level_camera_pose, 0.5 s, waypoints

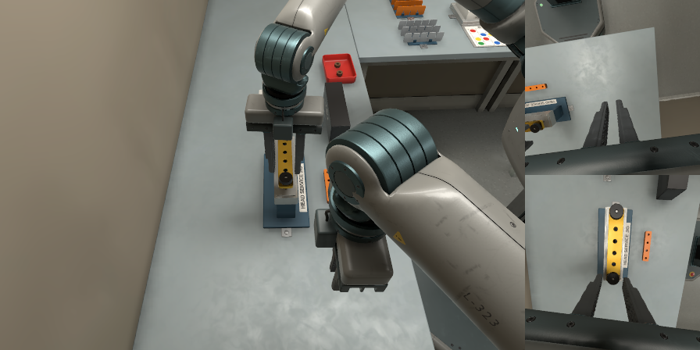R 16 553 445, 0 100 0, 99 0 -11, 41. L 85 490 189, 0 100 1, -1 1 -100, 16. Base. Camera 729, -4 79 61, 100 5 0
R504638361500600500599500489041 L521622297500600501499501400016 B500500500

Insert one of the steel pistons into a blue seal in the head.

R500634387500600500549500587041 L521623298499600501499501400016
